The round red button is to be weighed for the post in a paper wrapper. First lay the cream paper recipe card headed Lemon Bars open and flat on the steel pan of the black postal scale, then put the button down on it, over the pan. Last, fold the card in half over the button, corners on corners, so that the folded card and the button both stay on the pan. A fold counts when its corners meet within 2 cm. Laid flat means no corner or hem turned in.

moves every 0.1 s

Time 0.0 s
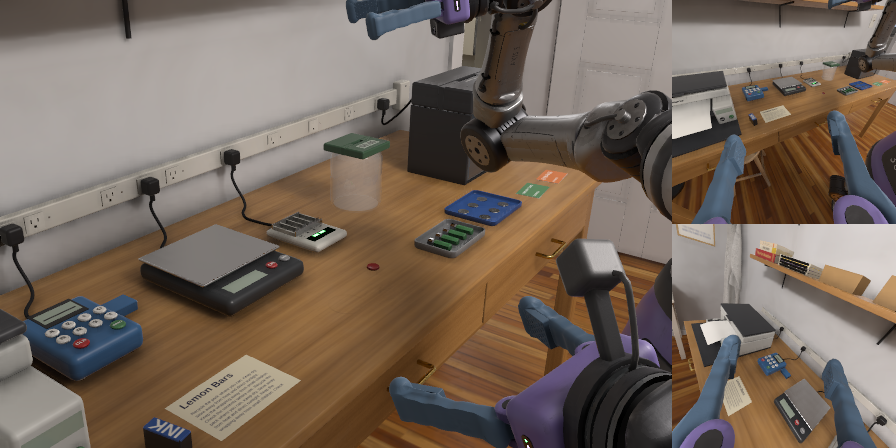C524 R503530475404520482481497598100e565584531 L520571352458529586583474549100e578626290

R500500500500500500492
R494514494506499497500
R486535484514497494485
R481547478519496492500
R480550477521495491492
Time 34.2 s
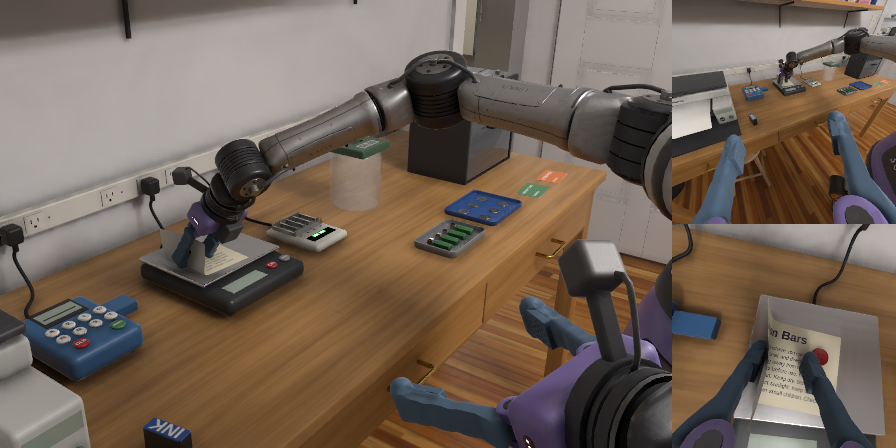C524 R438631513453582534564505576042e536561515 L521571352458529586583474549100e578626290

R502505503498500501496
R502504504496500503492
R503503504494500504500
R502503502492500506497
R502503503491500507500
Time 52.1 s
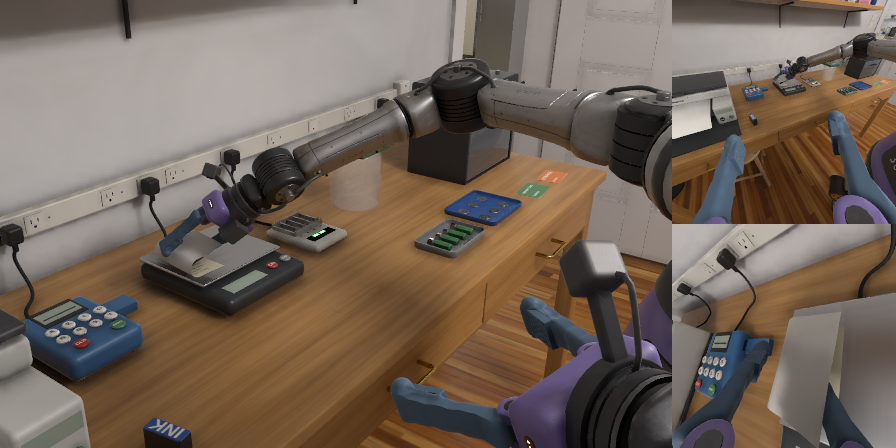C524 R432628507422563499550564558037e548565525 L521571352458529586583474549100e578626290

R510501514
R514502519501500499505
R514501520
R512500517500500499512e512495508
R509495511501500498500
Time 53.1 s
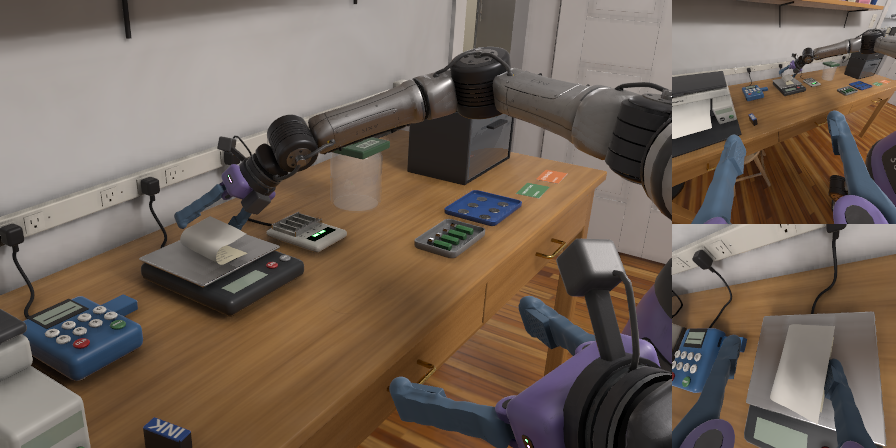C524 R442621520432572509558546567100e556561530 L520571352458529586583474549100e578625290

R506493508509500492500
R504495504505500495500
R502498502
hold
R499499500501501500500
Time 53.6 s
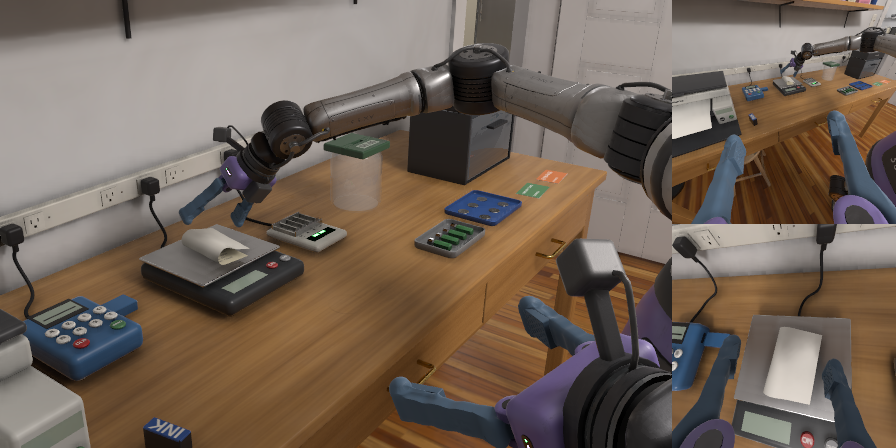C524 R444619522438577516562535571100e555559529 L520571352458529586583474550100e578625290

hold
R500500499500500500500
hold
hold
hold
hold
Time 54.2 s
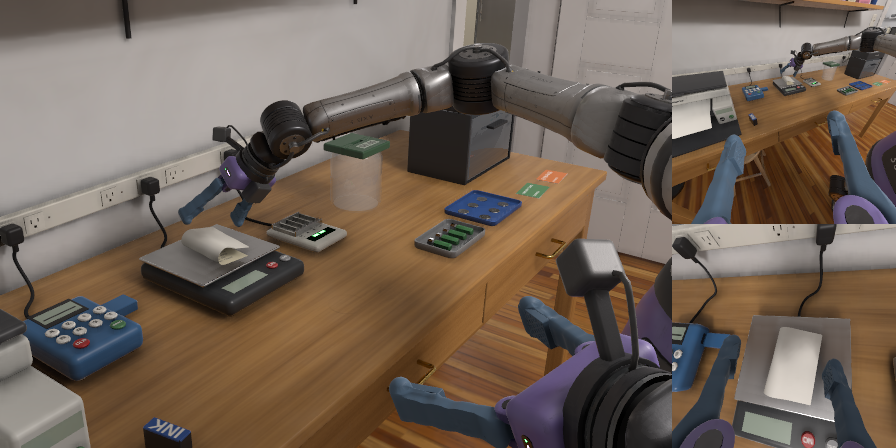C524 R444619522438577517562534571100e555559529 L520571352458529586583474550100e578625290

R499500500504501496460
R498499499509502492460
R495502497511501490460
R494508498511500490460
R494512499511500490460
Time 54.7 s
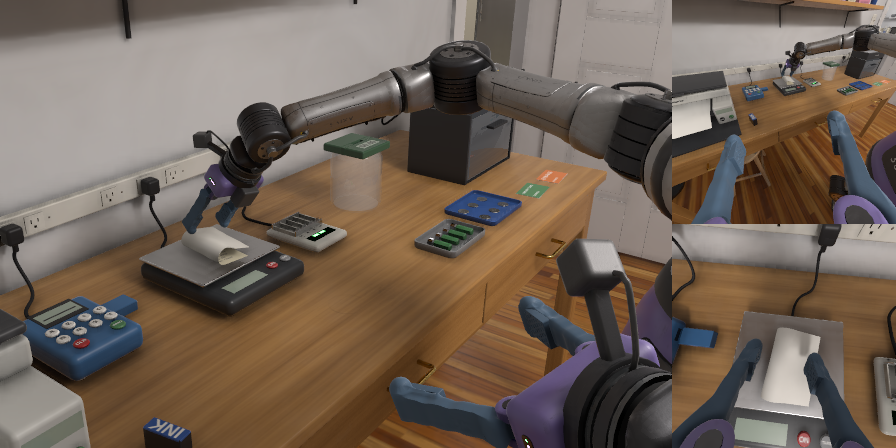C524 R442621522451581531567512574049e546558523 L520571352458529586583474550100e578625290

R494513499510500491460
R495514498507500494461e484499485
R497515497504500497500
R497513496
R497513496
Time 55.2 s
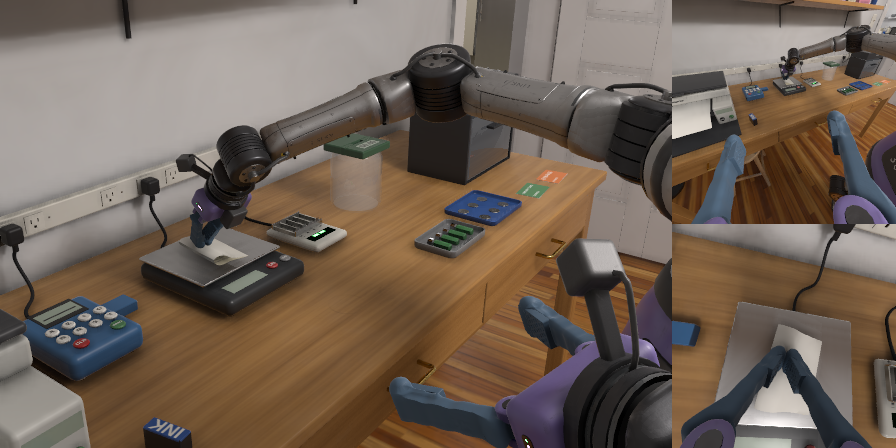C524 R440629520458582539567500574000e538558516 L520571352458529586583474550100e578626290

R497512496
R498510498
R498506499
R499504499
hold
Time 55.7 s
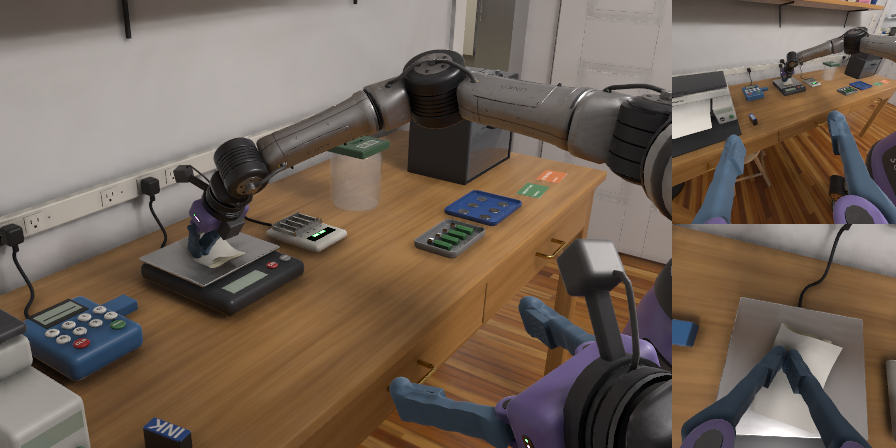C524 R439632519457582539567500574000e536560515 L520571352458529586583474550100e578626290

hold
hold
hold
R500496500
R500490500
R500483499
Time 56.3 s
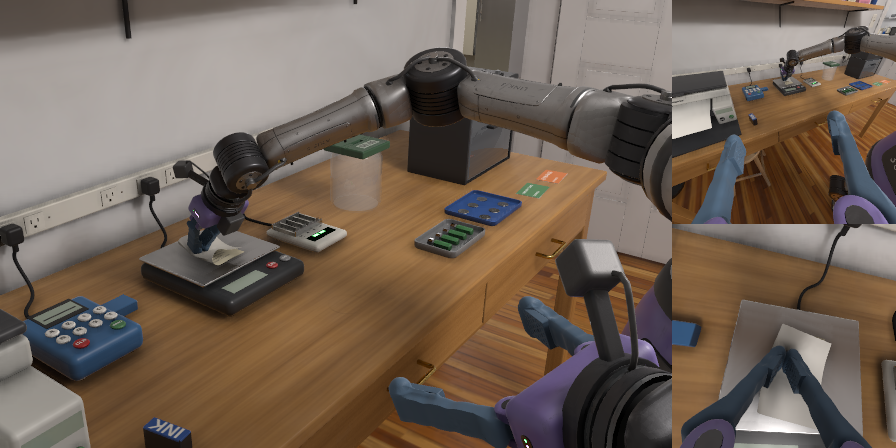C524 R439629519457582539567500574000e536560515 L520571352458529586583474550100e578626290

R502479498500500500525
R507472496
R513467492500500500540
R520464487500500500540e515484512
R524466484500501500540
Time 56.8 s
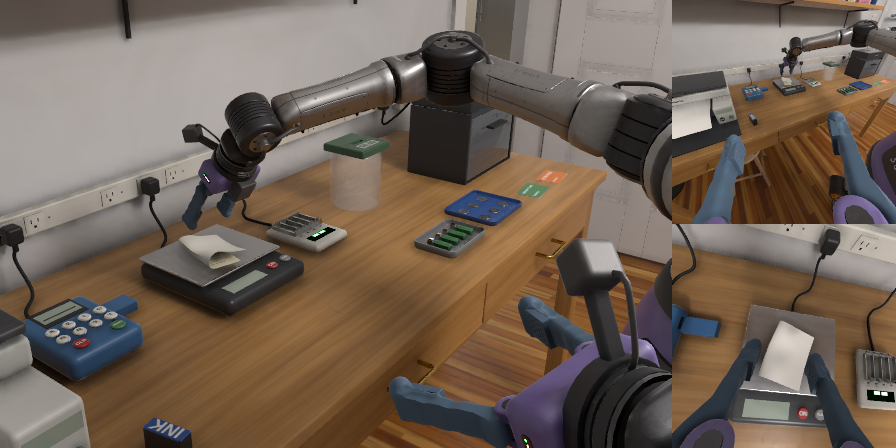C524 R445612514457582538567500574068e542553520 L520571352458529586583474549100e578626290

R523474484
R518483487
R511492492
R505497496
R502499498
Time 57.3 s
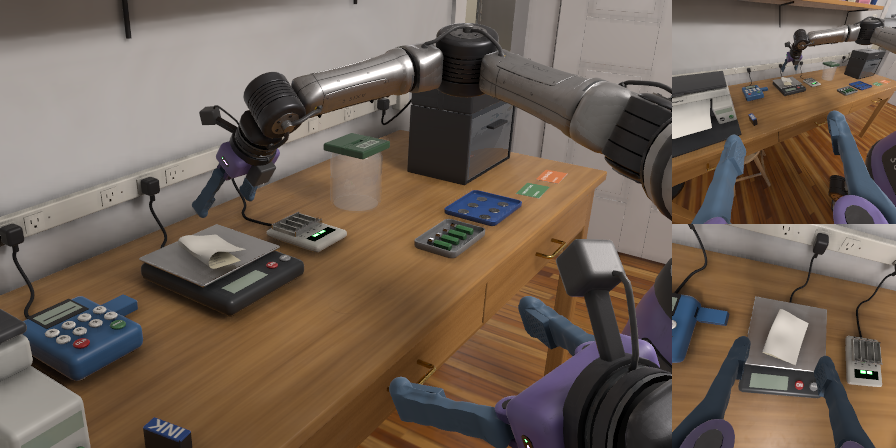C524 R452606509457582539567500574080e547551523 L520571352458529586583474549100e578626290

hold
hold
hold
R491513499500508500460
R483526498500515500460
R485533502500511500460
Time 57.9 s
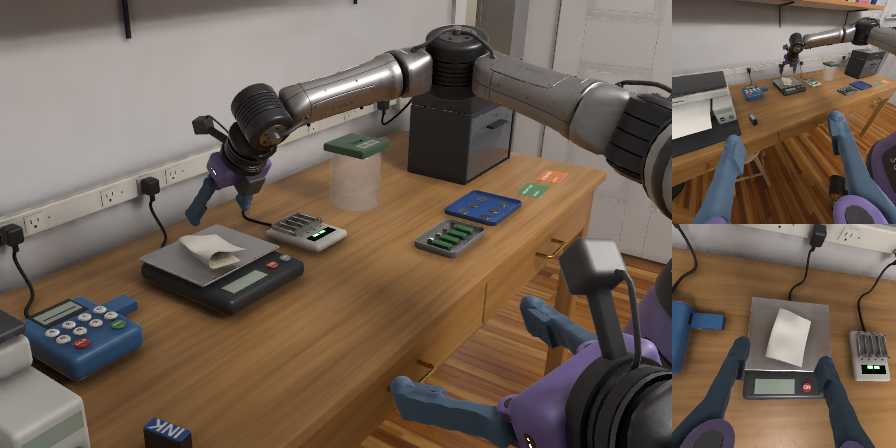C524 R449611509462582543575500566079e541552519 L520571352458529586583474550100e578625290

R492532507
R496527507500500500460
R497523503500500500460 L500500500
R496518501e496504496
R496515500e495503495
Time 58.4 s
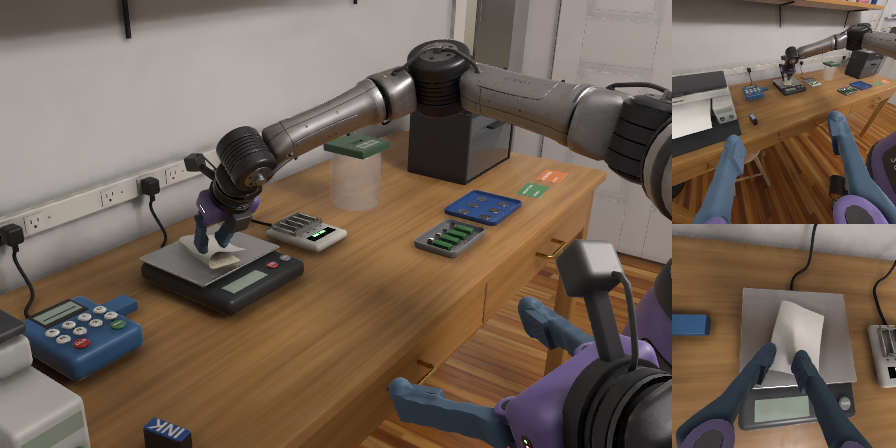C524 R446625511464582545578500563008e537556515 L520571352458529586583474550100e578626290

R496512498e495504495
R496511498e495504495
R497507499
hold
hold
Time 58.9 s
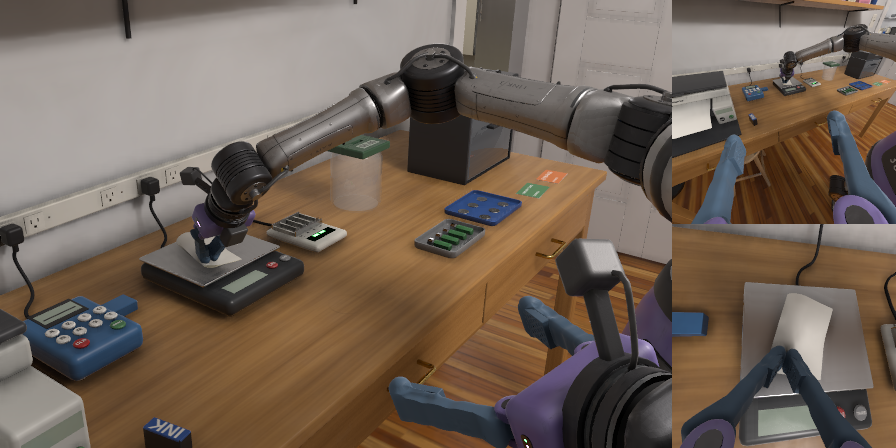C524 R444630510464582545578500563000e534558513 L520571352458529586583474550100e578626290

hold
hold
hold
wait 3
R502495501
R503488502
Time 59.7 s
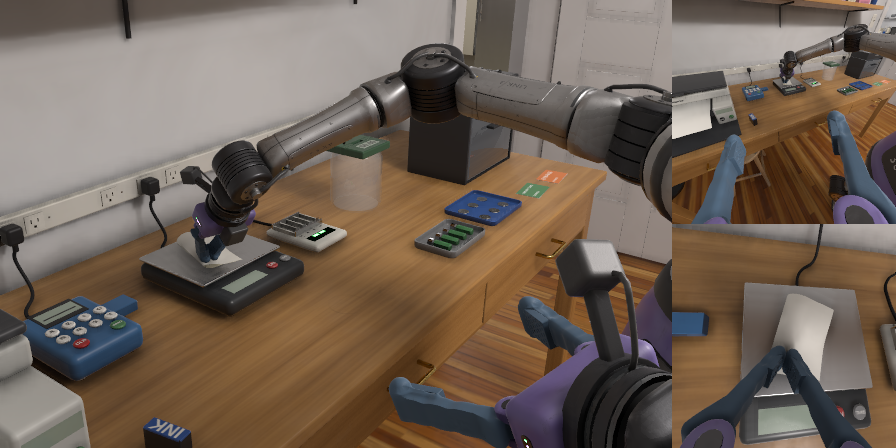C524 R444629510464582545578500563000e535558513 L520571352458529586583474550100e578626290

R503482502
R504478502500500500540
R507471498
R511465493500500500540
R513465491500500500540
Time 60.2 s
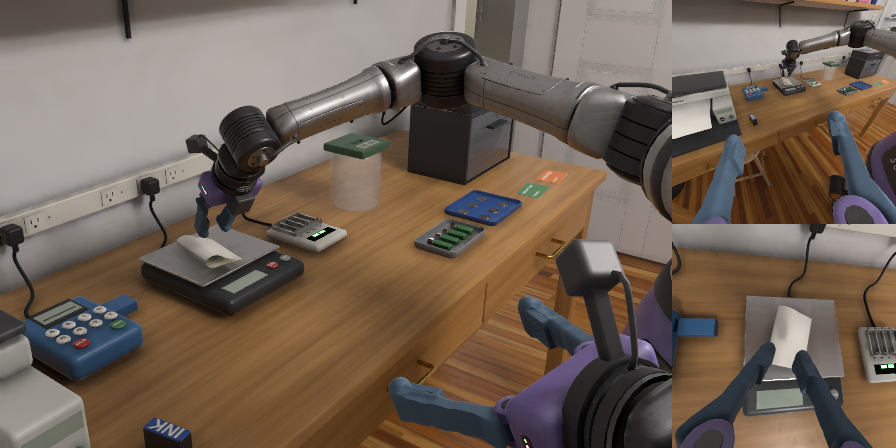C524 R448615510463582544578501563037e540553517 L520571352458529586583474549100e578626290

R513471492500500499540
R509482495500500499529
R505491496e503492501
R502497498e501495500
hold
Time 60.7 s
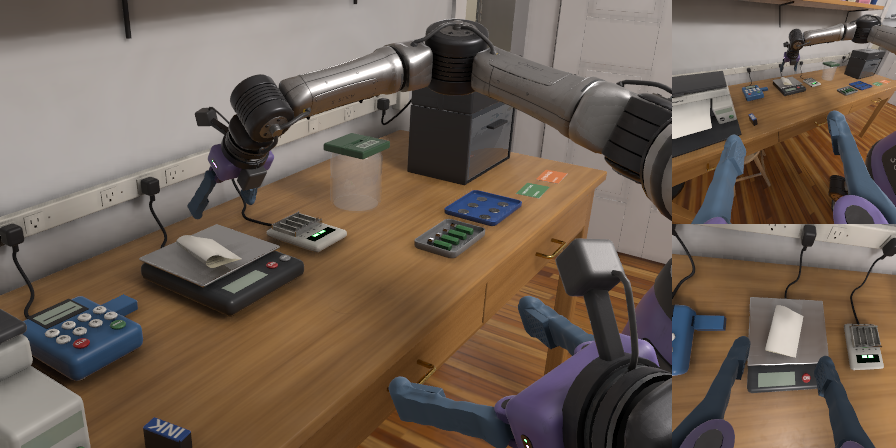C524 R452605507464582544577500563080e543549519 L520571352458529586583474549100e578626290

hold
hold
hold
hold
R500500500
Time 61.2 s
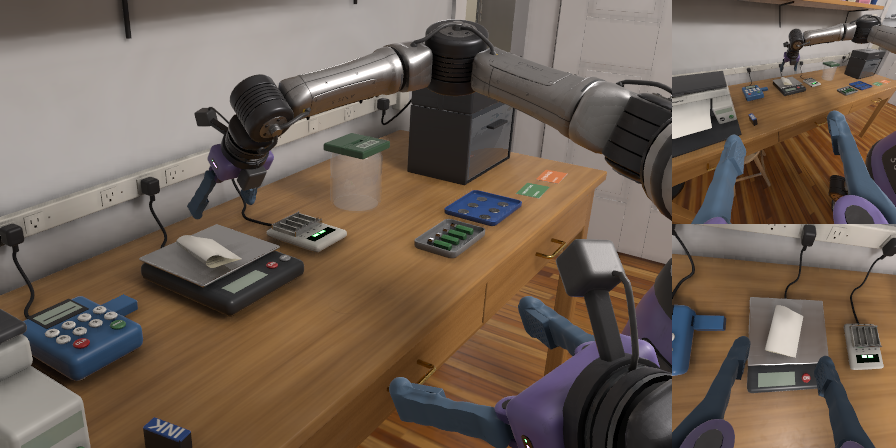C524 R452606507464582544577500563080e542549519 L520571352458529586583474549100e578626290

hold
hold
hold
hold
hold
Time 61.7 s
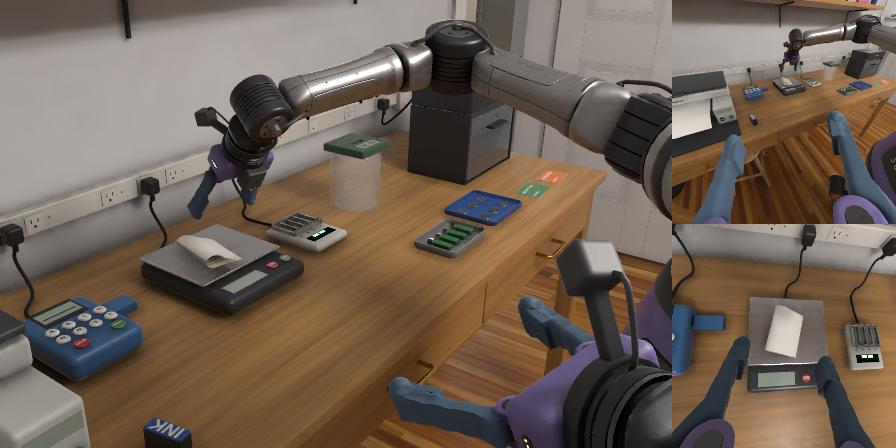C524 R452606507464582544577500563080e542549519 L520571352458529586583474550100e578626290

done
